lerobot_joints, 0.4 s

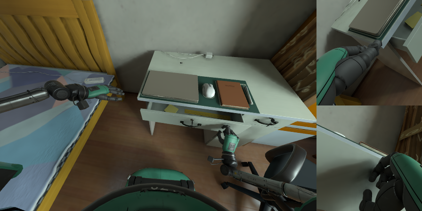R joints 23 51 -86 73 -81 -86 169, 429 -351 654, 91 -1 -42, 40 -25 88, 7, tips 18 31 107, 18 63 108, 7 43 74, -10 40 66, -21 39 59. L joints 55 86 -69 117 80 -29 -4, 464 286 820, 8 -6 -100, -82 57 -10, 27, tips 69 -87 87, 32 -125 114, 6 -134 119, -20 -126 113, -44 -106 98. Torso joints 221. Base. Head 4 46. Camera 142 7 1261, 58 5 -81, 7 -100 -1
{"right_j1.pos": 23.5, "right_j2.pos": 51.5, "right_j3.pos": -85.9, "right_j4.pos": 73.1, "right_j5.pos": -81.4, "right_j6.pos": -86.2, "right_j7.pos": 168.7, "right_grip.pos": 7, "right_thumb_x.pos": 17.9, "right_thumb_y.pos": 31.2, "right_thumb_z.pos": 106.6, "right_index_x.pos": 17.6, "right_index_y.pos": 63.0, "right_index_z.pos": 108.4, "right_middle_x.pos": 6.6, "right_middle_y.pos": 43.2, "right_middle_z.pos": 73.8, "right_ring_x.pos": -10.2, "right_ring_y.pos": 40.1, "right_ring_z.pos": 65.6, "right_little_x.pos": -21.1, "right_little_y.pos": 38.7, "right_little_z.pos": 59.2, "left_j1.pos": 55.5, "left_j2.pos": 85.8, "left_j3.pos": -68.8, "left_j4.pos": 117.0, "left_j5.pos": 79.6, "left_j6.pos": -29.5, "left_j7.pos": -3.7, "left_grip.pos": 28, "left_thumb_x.pos": 69.0, "left_thumb_y.pos": -87.4, "left_thumb_z.pos": 86.5, "left_index_x.pos": 31.5, "left_index_y.pos": -124.9, "left_index_z.pos": 114.1, "left_middle_x.pos": 5.7, "left_middle_y.pos": -133.8, "left_middle_z.pos": 119.1, "left_ring_x.pos": -20.0, "left_ring_y.pos": -126.1, "left_ring_z.pos": 113.3, "left_little_x.pos": -44.4, "left_little_y.pos": -106.2, "left_little_z.pos": 98.2, "t1.pos": 221.3, "forward.pos": 0.0, "left.pos": 0.0, "turn_left.pos": 0.0, "pan.pos": 3.8, "tilt.pos": 45.6}

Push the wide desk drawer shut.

{"right_j1.pos": 28.2, "right_j2.pos": 46.5, "right_j3.pos": -83.4, "right_j4.pos": 64.3, "right_j5.pos": -80.1, "right_j6.pos": -79.4, "right_j7.pos": 171.4, "right_grip.pos": 9, "right_thumb_x.pos": 18.4, "right_thumb_y.pos": 30.6, "right_thumb_z.pos": 106.6, "right_index_x.pos": 16.1, "right_index_y.pos": 66.9, "right_index_z.pos": 110.4, "right_middle_x.pos": 6.5, "right_middle_y.pos": 43.5, "right_middle_z.pos": 73.5, "right_ring_x.pos": -10.3, "right_ring_y.pos": 40.1, "right_ring_z.pos": 65.4, "right_little_x.pos": -20.7, "right_little_y.pos": 38.7, "right_little_z.pos": 59.2, "left_j1.pos": 55.5, "left_j2.pos": 85.4, "left_j3.pos": -68.8, "left_j4.pos": 116.7, "left_j5.pos": 79.4, "left_j6.pos": -29.8, "left_j7.pos": -3.6, "left_grip.pos": 28, "left_thumb_x.pos": 68.9, "left_thumb_y.pos": -87.3, "left_thumb_z.pos": 86.6, "left_index_x.pos": 32.0, "left_index_y.pos": -128.1, "left_index_z.pos": 110.4, "left_middle_x.pos": 5.6, "left_middle_y.pos": -134.0, "left_middle_z.pos": 119.0, "left_ring_x.pos": -20.0, "left_ring_y.pos": -126.2, "left_ring_z.pos": 113.2, "left_little_x.pos": -44.5, "left_little_y.pos": -106.3, "left_little_z.pos": 98.1, "t1.pos": 221.3, "forward.pos": -0.1, "left.pos": 0.1, "turn_left.pos": 0.0, "pan.pos": 3.8, "tilt.pos": 45.6}
